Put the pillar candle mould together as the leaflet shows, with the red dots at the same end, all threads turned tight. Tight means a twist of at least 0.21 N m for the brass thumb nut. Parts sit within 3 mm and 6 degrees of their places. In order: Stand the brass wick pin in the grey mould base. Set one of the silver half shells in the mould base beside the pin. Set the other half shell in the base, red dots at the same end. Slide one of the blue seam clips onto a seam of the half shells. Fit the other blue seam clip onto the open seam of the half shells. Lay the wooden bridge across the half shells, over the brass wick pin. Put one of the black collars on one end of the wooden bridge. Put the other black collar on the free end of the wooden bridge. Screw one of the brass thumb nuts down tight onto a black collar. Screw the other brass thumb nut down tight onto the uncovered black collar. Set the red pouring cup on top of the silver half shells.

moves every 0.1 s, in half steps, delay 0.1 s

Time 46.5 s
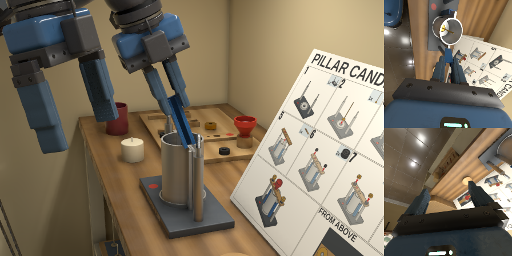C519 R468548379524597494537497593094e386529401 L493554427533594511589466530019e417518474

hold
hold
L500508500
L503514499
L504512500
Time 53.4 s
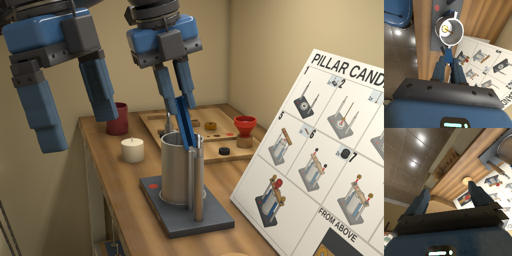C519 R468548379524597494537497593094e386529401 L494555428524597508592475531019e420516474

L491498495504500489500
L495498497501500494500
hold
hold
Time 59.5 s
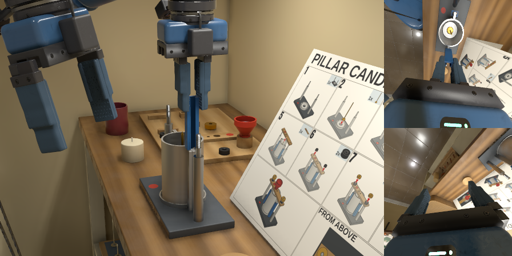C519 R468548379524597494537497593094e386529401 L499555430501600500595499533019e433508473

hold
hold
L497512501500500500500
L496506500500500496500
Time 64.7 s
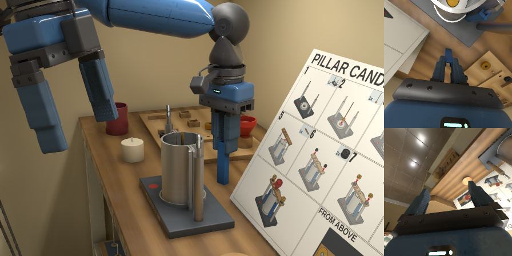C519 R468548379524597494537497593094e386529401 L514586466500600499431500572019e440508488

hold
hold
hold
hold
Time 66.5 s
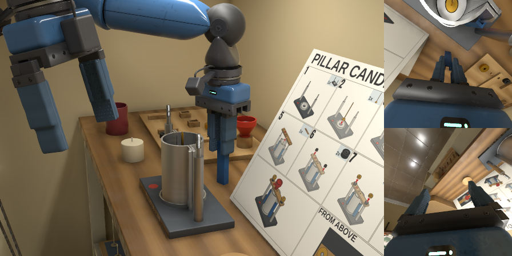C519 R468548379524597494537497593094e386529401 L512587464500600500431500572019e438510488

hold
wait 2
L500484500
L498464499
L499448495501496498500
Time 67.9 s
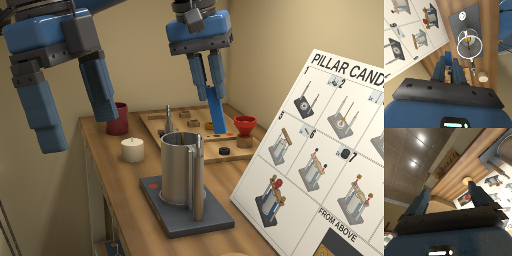C519 R468548379524597494537497593094e386529401 L507555445520598505404519522019e426515479

L439502434489442482500
L454518455491460488500
L473524475494476494500
L488516488497490498500
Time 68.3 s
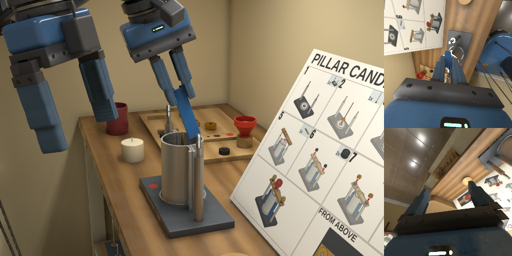C519 R468548379524597494537497593094e386529401 L494552429532594510409534474019e418517474

L497506498498498499500
hold
hold
hold
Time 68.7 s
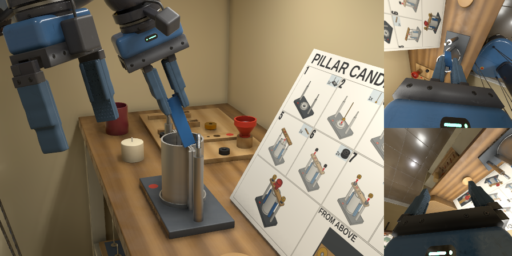C519 R468548379524597494537497593094e386529401 L492554427533594511411534470019e416518474

hold
hold
L500498500
hold
hold
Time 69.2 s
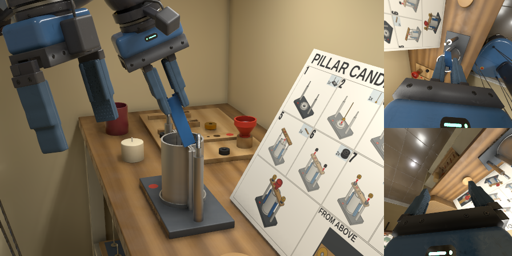C519 R468548379524597494537497593094e386529401 L492554427533594510411534470019e416518474

hold
L501508498
L504514498
L505512499
L508506502
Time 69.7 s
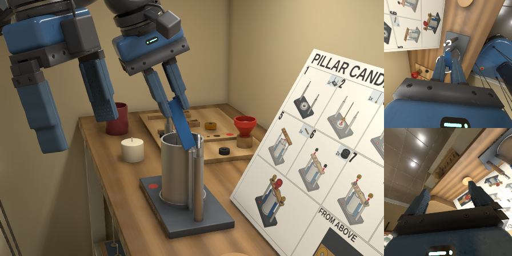C519 R468548379524597494537497593094e386529401 L493556427533594511411534470019e416518474

L509500505499498502500
L511498504498498508500
L515498506493500519500
L517496507490502529500
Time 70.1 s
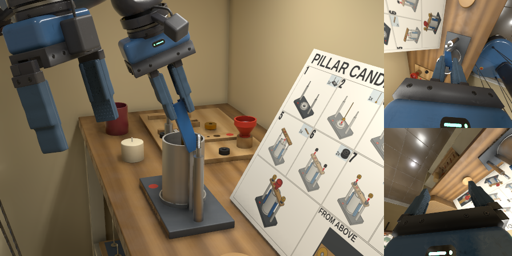C519 R468548379524597494537497593094e386529401 L495557428530595510411532469019e418517474

L518498508487500534500
L516498509487500534500
L509500512492500525500
L503502511497500512500
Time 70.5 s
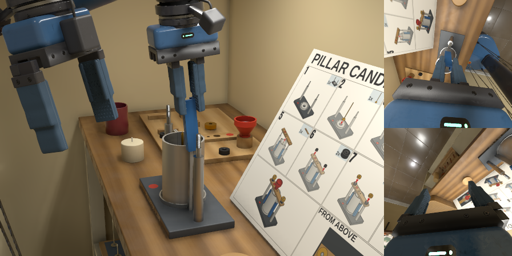C519 R468548379524597494537497593094e386529401 L498556429506600501406506467019e430511473

L500502504498500503500
L497504501
L498508499
L501508498
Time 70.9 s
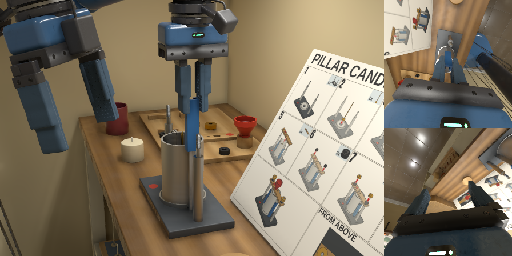C519 R468548379524597494537497593094e386529401 L499556430501600499406500467019e432509474

L501504498502500501500
hold
hold
hold
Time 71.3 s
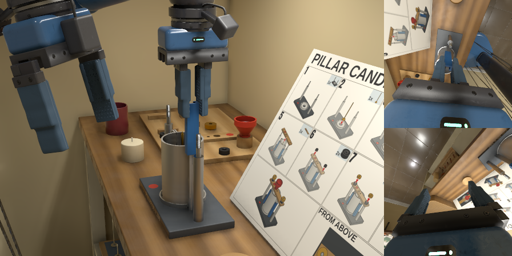C519 R468548379524597494537497593094e386529401 L499558430500600500406500467019e432509473

L500512500
L500528500
L500544500
L500556500
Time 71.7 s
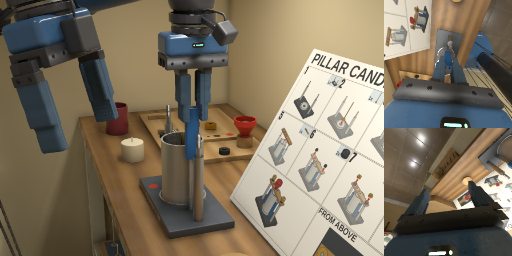C519 R468548379524597494537497593094e386529401 L499561430500600500406500467019e432509473

L498562499
L498562499
L498558499
L500552500
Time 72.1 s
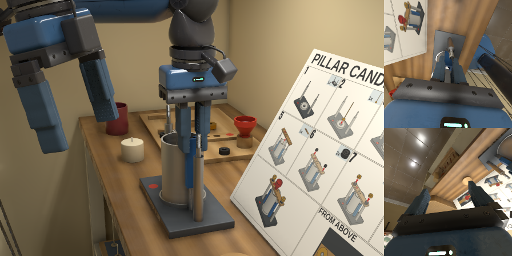C519 R468548379524597494537497593094e386529401 L499574430500600500406500467019e432509473

L500538500
L500522500
L500510500
hold
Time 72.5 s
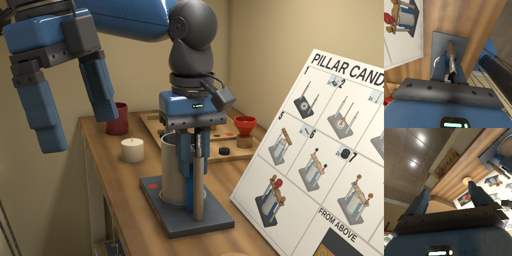C519 R468548379524597494537497593094e386529401 L499583430500600500406500467019e433508473

hold
L500500500500500500510
hold
hold
hold
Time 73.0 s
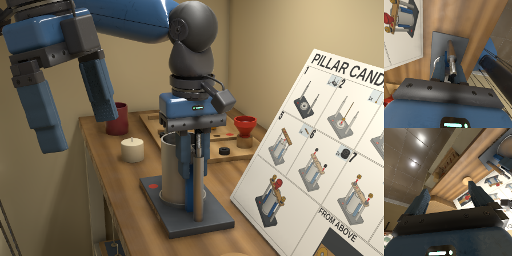C519 R468548379524597494537497593094e386529401 L499583430500600500406500467019e433508473

hold
hold
L500492500
L500476500
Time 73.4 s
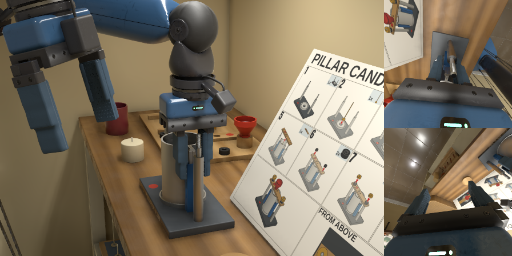C519 R468548379524597494537497593094e386529401 L499583430500600500406500467029e433508473

L500456500500502500500
L501438498500506500500
L503432506499512502525
L506440522499522502500
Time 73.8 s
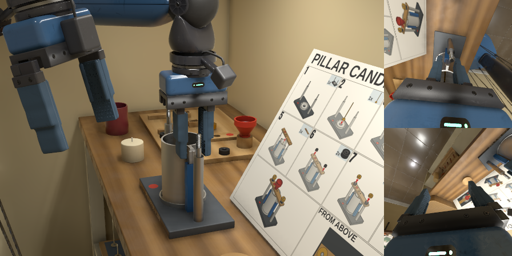C519 R468548379524597494537497593094e386529401 L499572430500600500404500470029e432509473

L510458550499534502500
L513476581499546502500
L514494603499554502500
L514510612500558500500
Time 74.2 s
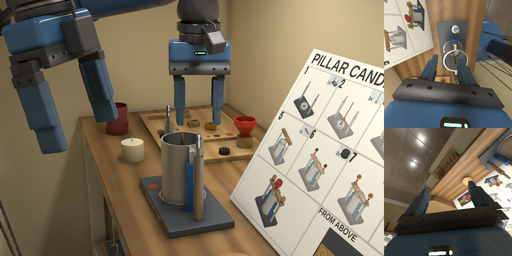C519 R468548379524597494537497593094e386529401 L502564443499600499400499499054e431512479

L512520615499560497500
L512526615499560497500
L510530614501560498500
L508532613501558498500
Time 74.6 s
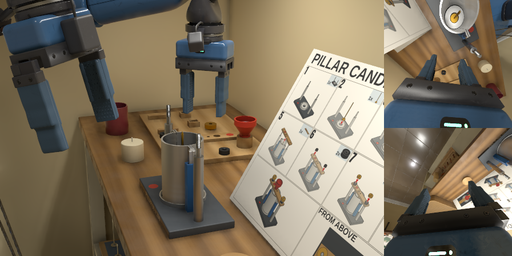C519 R468548379524597494537497593094e386529401 L504569468500600498409501542054e428517490

L508534613501558498500
L508536613501558498500
L507540611501558498500
L507544608503556499500
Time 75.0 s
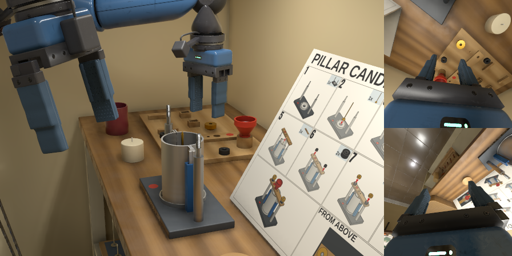C519 R468548379524597494537497593094e386529401 L506577493500600498436502577054e427519500

L507550599503552499500
L507552587503546499500
L504548565503536499500
L503538539503522499500
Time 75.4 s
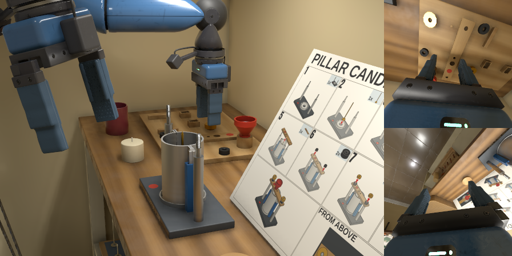C519 R468548379524597494537497593094e386529401 L508588514499600499468501595054e429518507

L501522519501510498500
L500508507
hold
hold
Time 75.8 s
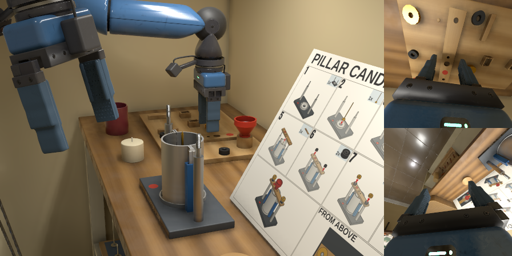C519 R468548379524597494537497593094e386529401 L508592518500600500475500597054e430517510

hold
L498514499
L497528501
L499534502
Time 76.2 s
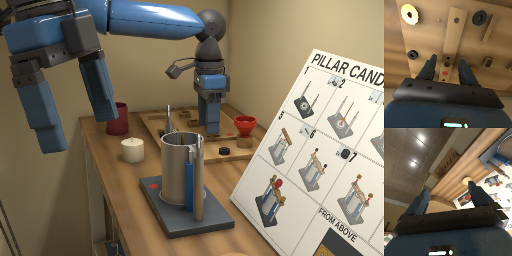C519 R468548379524597494537497593094e386529401 L508595518500600500475500597054e431516510

L499530502500500500460
L500518500500500500460
L500506500500500500460
hold
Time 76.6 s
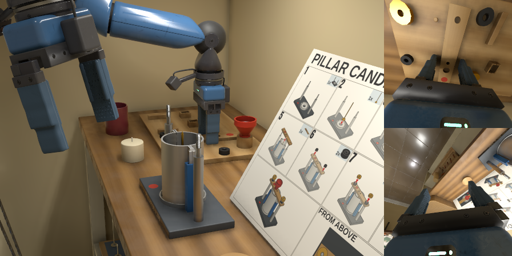C519 R468548379524597494537497593094e386529401 L508600518500600500475500597054e433515510

hold
L500500500500500500460
hold
hold
hold
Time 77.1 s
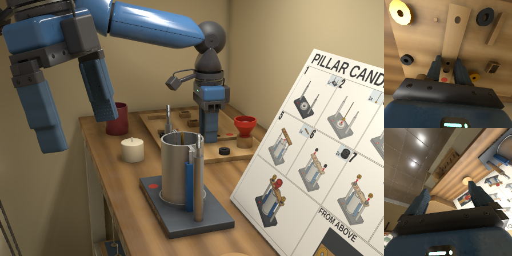C519 R468548379524597494537497593094e386529401 L508600518500600500475500597034e433515510

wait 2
L500484500
L498466499
L497450498499496502500
L494438494499492502500
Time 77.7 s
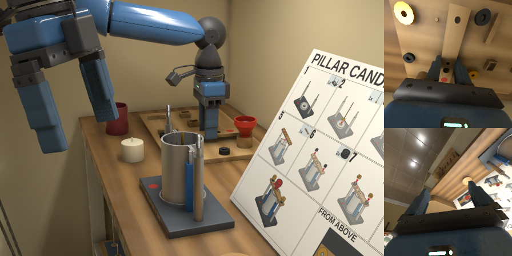C519 R468548379524597494537497593094e386529401 L508596518500600500475500597034e431516510

L488420481499482506500
L485408466498472508500
L484410444496458507500
L485416422497446505500
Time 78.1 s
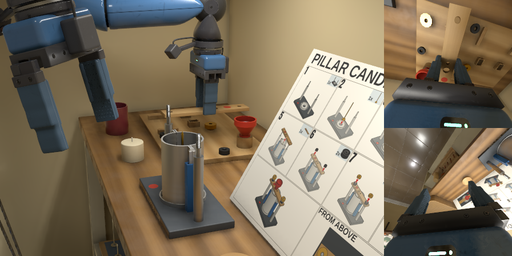C519 R468548379524597494537497593094e386529401 L506580514497600498462500593034e428518508

L490426406497438505500
L491436395496434502500
L493450389497432501500
L490462386500432500500
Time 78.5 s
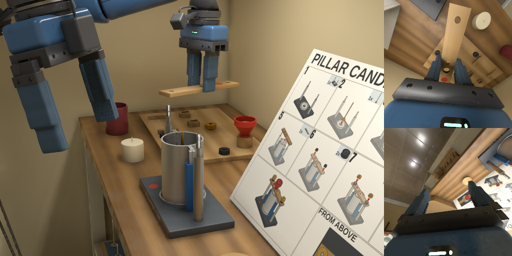C519 R468548379524597494537497593094e386529401 L503563495496600495426501567034e427519502

L485474383502432501500
L481484382504432500500
L480490384506432501500
L479494386506434501500
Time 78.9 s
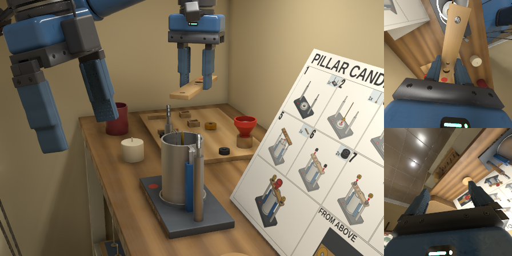C519 R468548379524597494537497593094e386529401 L500557469499600496402500522034e426518493

L479502397504440500500
L483510414503448499500
L488518442501464498500
L493522468500480500500
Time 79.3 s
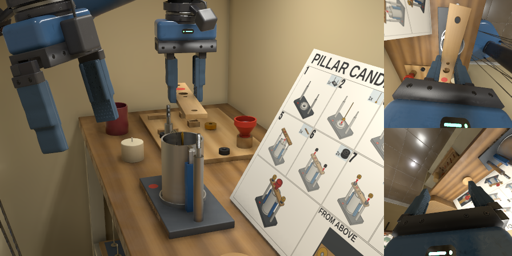C519 R468548379524597494537497593094e386529401 L495558447500600500403500477034e426516483

L497516489500490500500
L499504497
hold
hold
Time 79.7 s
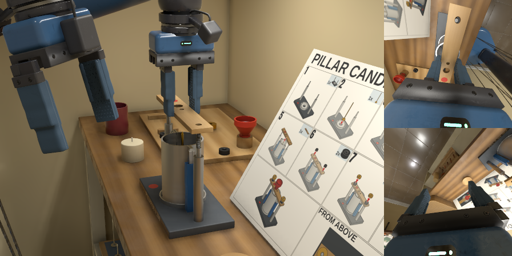C519 R468548379524597494537497593094e386529401 L494561443500600500405500468034e426516481

L500506500
L502514501
L501522503
L499524502
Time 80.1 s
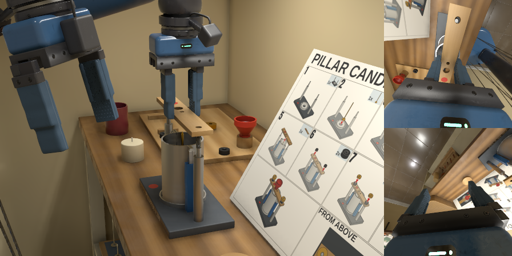C519 R468548379524597494537497593094e386529401 L494563443500600500405500468034e426516481

L499528502
L500530500
L500528500
L498524499
